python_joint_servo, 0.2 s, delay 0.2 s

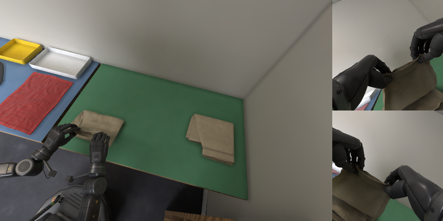R joints 1 23 -24 100 -13 7 39, 490 -91 154, 72 48 -50, 46 20 86, 0, tips 16 42 123, 21 57 125, 3 55 125, -12 51 122, -27 53 109. L joints 9 18 -55 102 -79 -51 96, 466 23 155, 86 -12 -50, -50 -1 -86, 1, tips 15 -38 124, 20 -56 126, 3 -54 125, -12 -48 122, -28 -50 109. Torso joints 377. Base. Camera 336 -445 885, 52 16 -84, 44 -89 11
right.servo_j([0.017, 0.404, -0.424, 1.745, -0.224, 0.131, 0.674])
right.gripper.move(0.000)
right.move_thumb(0.016, 0.042, 0.123)
right.move_index(0.021, 0.057, 0.125)
right.move_middle(0.003, 0.055, 0.125)
right.move_ring(-0.012, 0.051, 0.122)
right.move_little(-0.027, 0.053, 0.109)
left.servo_j([0.161, 0.309, -0.958, 1.781, -1.383, -0.882, 1.682])
left.gripper.move(0.001)
left.move_thumb(0.015, -0.038, 0.124)
left.move_index(0.020, -0.056, 0.126)
left.move_middle(0.003, -0.054, 0.125)
left.move_ring(-0.012, -0.048, 0.122)
left.move_little(-0.028, -0.050, 0.109)
torso.move(0.377)
base.move(0.000, 0.000, 0.000)

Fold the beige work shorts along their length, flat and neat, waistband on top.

right.servo_j([0.125, 0.486, -0.474, 1.882, -0.171, -0.056, 0.729])
right.move_thumb(0.018, 0.060, 0.115)
right.move_index(0.020, 0.047, 0.121)
right.move_middle(0.004, 0.049, 0.123)
left.servo_j([0.222, 0.312, -0.907, 1.929, -1.172, -0.882, 1.447])
left.gripper.move(0.000)
left.move_thumb(0.018, -0.060, 0.115)
left.move_index(0.020, -0.041, 0.120)
left.move_middle(0.004, -0.049, 0.123)
